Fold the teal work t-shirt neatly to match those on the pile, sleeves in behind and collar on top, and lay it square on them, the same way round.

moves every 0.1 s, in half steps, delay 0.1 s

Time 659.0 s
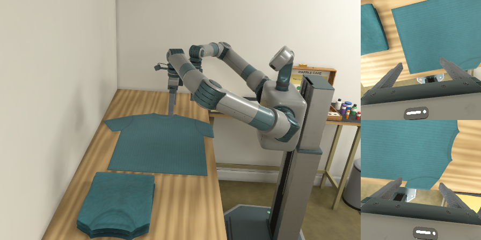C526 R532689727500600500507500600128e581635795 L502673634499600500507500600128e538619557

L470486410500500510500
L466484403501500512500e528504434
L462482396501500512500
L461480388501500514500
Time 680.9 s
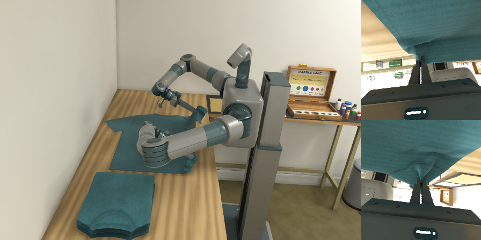C526 R539717733587550499501500600005e527660801 L532726615587550499501500600005e489673534

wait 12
R492500500 L496500499500500498500
R482502500502500498500 L489502498
R469504499501500496500 L481504498499500496500
R463506498501500494500 L475506497501500494500
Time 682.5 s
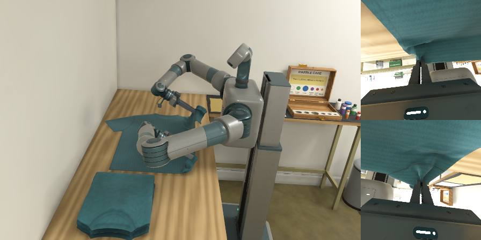C526 R538717733587549499501500600005e526660801 L531726615587549499501500600005e489674534

R457508499501498494500 L471506498501500494500
R453510500501498494500e463508471 L469508499500500492500e491508516
R445512500501500494500e460508470 L467510499500500492500
R441516501500500492500e458510466 L465512498
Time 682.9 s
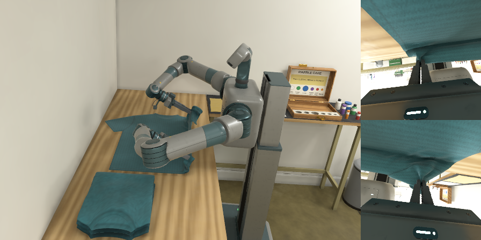C526 R530719733589546499501500600005e522662798 L526728615589546499501500600005e488675536

R436522500500500492500e452516460 L463514500501500494500
R434526500500500492500e449508454 L461516499499502494500
R434530498501498494500e445502449 L463518498498502492500
R434532500501498494500e447504448 L463518498498500492500
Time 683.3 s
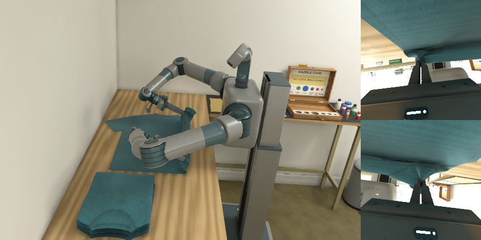C526 R520722733591542499501500600005e515663792 L520730615591542499501500600005e487677538

R440536499e453518453 L467520499501500494500
R447538500501500496500e460524458 L471520498501500494500
R455538500499500496500 L475520499501500494500
R461536501501500494500 L480520500
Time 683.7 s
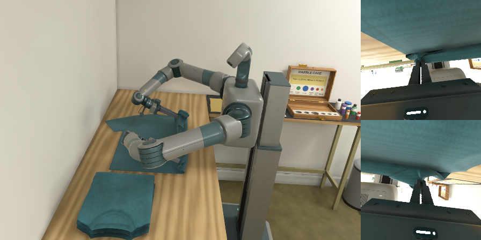C526 R511728733592539499501500600005e508665785 L514733615592539499501500600005e486679541

R467534501e467528460 L482518500499500496500
R471532500501500496500e471520463 L485516499499500496500
R478528501499500496500e471512463 L487516499499500496500
R482522500e474508467 L491514498499500496500
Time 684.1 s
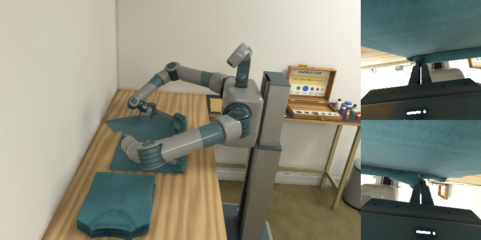C526 R505734733593536499501500600005e503669780 L511736615593536499501500600005e485682544

R490514500 L494508499
hold
R500502500
hold
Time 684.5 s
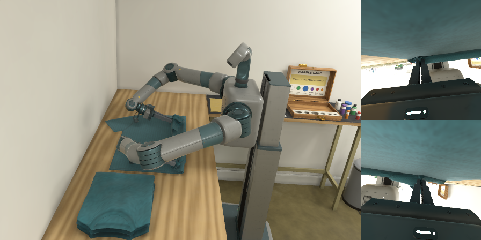C526 R503736733594535499501500600005e501669776 L510738615594534499501500600005e484684545

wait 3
R498500498502498500500 L496502499
R492502500502498498500e485502479 L490502500502502500500
R488506501e479500472 L484506500
R484506502e479494470 L480506500
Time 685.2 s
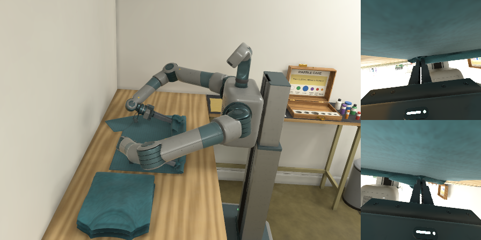C526 R503736733594535499501500600005e500670775 L509738615594534499501500600005e484684546

R484506502e482496473 L480506500
R486504501e482500475 L482506500
R490504500 L487504499
hold
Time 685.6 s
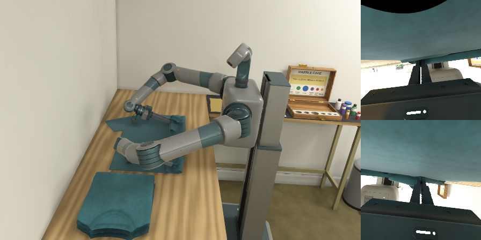C526 R500738734594534500500500600005e497669772 L506739615594534499502499600005e483685548

hold
L500500500
hold
hold
R502500500500502500508 L500500498498498502509
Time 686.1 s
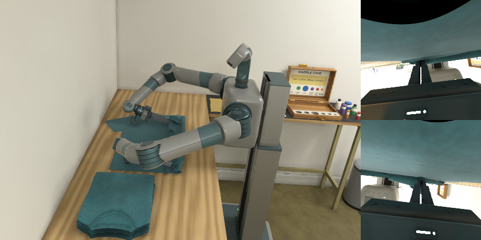C526 R499738734594534500500500600005e497669771 L505739615594534499502499600005e483685548

R500500502500502502515 L499502496498498502516
R497500503 L495500495
R491498504499500506510 L490500494500500502510
R482496504500500510500 L480498494500500502500
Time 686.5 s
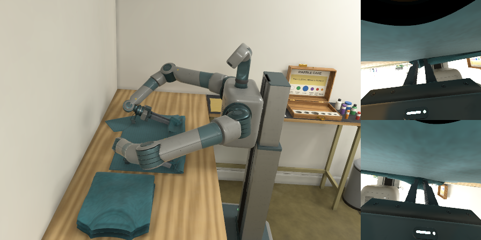C526 R499738734594534499501500600030e497669771 L504739615594535499501500600031e483685548

R472496502499500515510 L472496492499500504510
R464492502500500520500 L461492492500500508500
R455488502499500525505 L453488492499500515505
R451480503500500529500e499460496 L445480494501500524500e491460506
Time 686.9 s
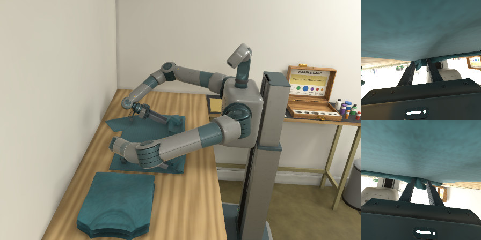C526 R494738734591541499501500600045e497667771 L500739614593537499501500600046e483684548

R449472501501500533500 L441470495501500533500e492442500
R451460501501500539500 L441458495501500539500
R455450500501500543500 L446448496499500543500
R465440500500500545500 L450440497499500543500
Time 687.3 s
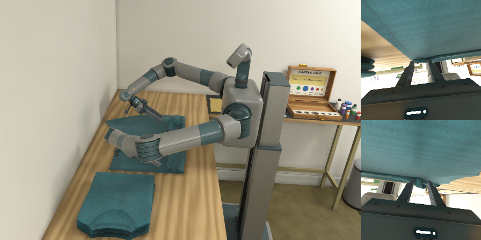C526 R486734735582557499501500600045e498660772 L490735613586552500501500600046e482677548

R473440500499500543500 L456438497499500543500
R484454500499500533500 L471454498501500531500
R491472498500500518500 L485472499500500518500
hold
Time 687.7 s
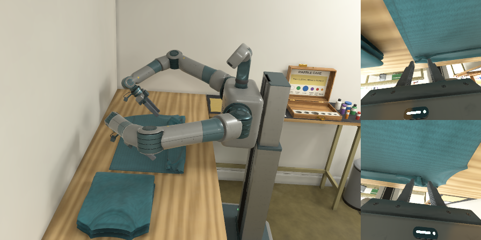C526 R482725735568573499501500600045e504649778 L484726613573569499501500600046e483665544

hold
hold
L502498500
hold
hold
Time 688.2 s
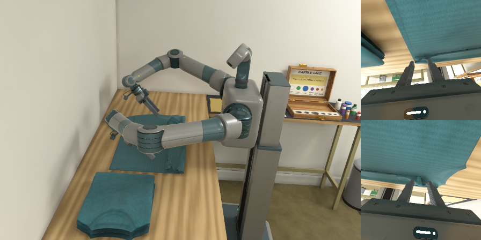C526 R481725735567574499501500600045e505647779 L483726613572570499500500600046e483664544

R516496498499500506521 L515500501500500502462
R530492497501500512500e526478525 L529500500501502506500
R548488495500500520500 L545500500502502508500
R558486495499500525500 L555498500501502512500
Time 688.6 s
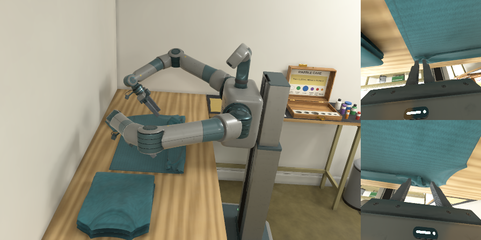C526 R483724735564577499501500600066e506647780 L485726613571571499501500600005e484664543

R567488495500500529500 L562502501501500514500
R569490495499500531500 L566504500501500514500e521486465
R572496494500500535500 L569506499502500516500
R574502494500500537500 L571510498500500518500
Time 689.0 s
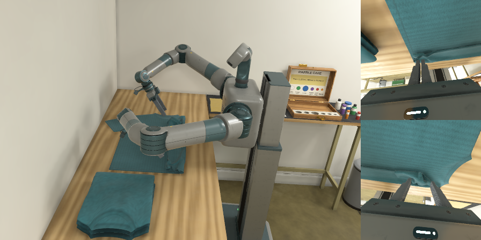C526 R493723734552586500501500600066e516642789 L495726613565576499501500600005e487662538

R576512493501500539500 L576514499500500520500
R572520494498500537500e577500552 L574520500500500520500
R567528495500500535500 L567524499500500520500
R559536497499500533500 L561526499500498518500e514500480
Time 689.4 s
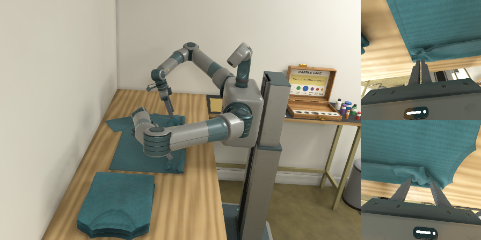C526 R504725733533594500501499600066e529640799 L506729613557582499502500600005e490661533

R548540495500500529500 L549528499502498516500e511500485
R538542498499500523500 L541528499501500512500
R526540498500500516500 L529528500502500508500
R518540498499500513500 L518526498501500506500
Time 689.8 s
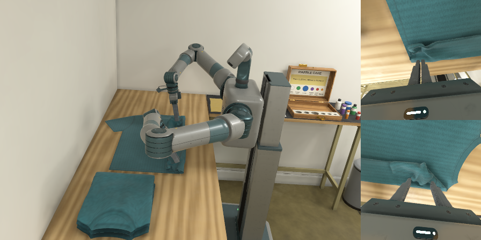C526 R512731733518598500501500600066e537643805 L513733613549587499501500600005e492660530

R512538499500500508500 L512524497501500504500
R508536498499500506500 L505522497
R506530499 L503520497
R504526499 L502518498
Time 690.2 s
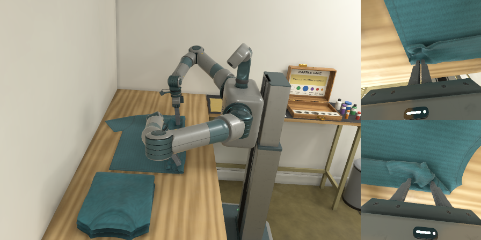C526 R513738733513599500501500600066e539646806 L515737612547588500501500600005e492662530

R502516500
R502508500500500502500
L502500500500500502497
hold
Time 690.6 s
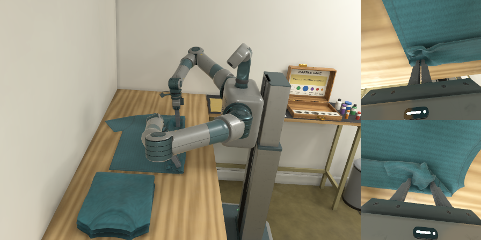C526 R514740733513599500501500600066e539648807 L515739612547588500501500600000e492664529

L502498500500500502507
hold
hold
hold
R502498498500500500490 L495500495498500500500
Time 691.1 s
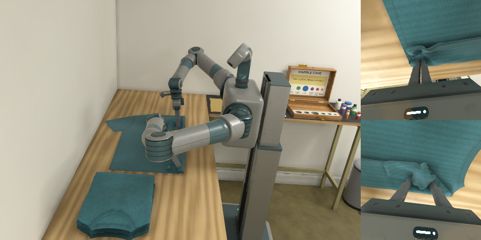C526 R514740733512599500501500600066e539648807 L515739612547588500501499600004e492664529

R502498498500500500490 L488502492498500498500
R502498498500500500490 L479502488
R502500500500500500490 L475504487
R502498500500500500490 L470504484
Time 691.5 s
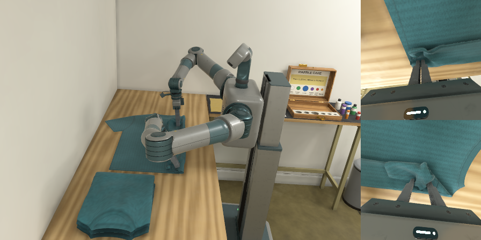C526 R514740733512599500501500600046e539648806 L513740611547588499501500600004e492664529

R502498500500500500490 L467504483
R502498500500500500490 L463502480e505498495
R502498500500500500490e498494498 L458502479e505494493
R502498500500500500490 L452502478
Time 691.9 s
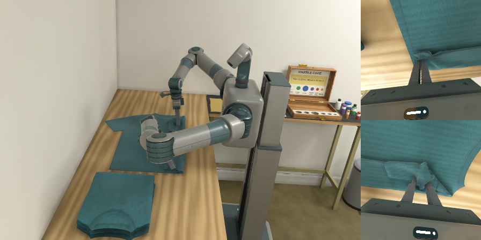C526 R514740733512599500501500600025e539648807 L507740609548588499501500600004e493665528

R502498500500500500490 L450502476
R502500500500500500490 L447504473
R502500500500500500492 L447504473
R502500500500500500494 L447502475
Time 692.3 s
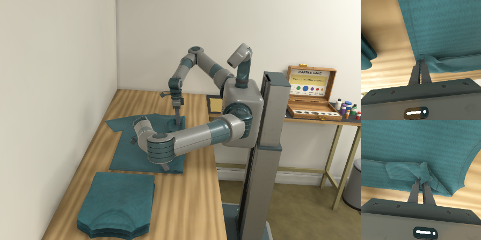C526 R514740733512599500501500600007e539648806 L499741605548588499501500600004e494664527

L452496478
L459486483
L466474487
L475464491
